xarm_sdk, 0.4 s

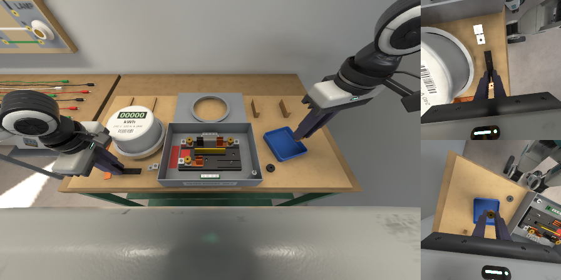R 373 -267 141, 1 0 -100, -27 96 0, 22. L 306 302 39, 0 0 -100, -100 0 0, 12. Base. Head 0 57. Camera 140 0 474, 54 0 -84, 0 -100 0
right.set_servo_cartesian([373.3, -267.5, 140.8, 179.9, 0.4, -164.4])
right.set_gripper_position(143)
left.set_servo_cartesian([306.2, 301.8, 38.8, -180.0, 0.1, -90.0])
left.set_gripper_position(79)
base.move(0.0, 0.0, 0.0)
head.move(-0.1, 57.4)

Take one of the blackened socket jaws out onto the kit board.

right.set_servo_cartesian([373.2, -267.5, 140.9, 179.9, 0.4, -164.4])
right.set_gripper_position(2)
left.set_servo_cartesian([306.3, 301.8, 35.8, -180.1, 0.1, -89.5])
left.set_gripper_position(185)
head.move(-0.1, 57.3)
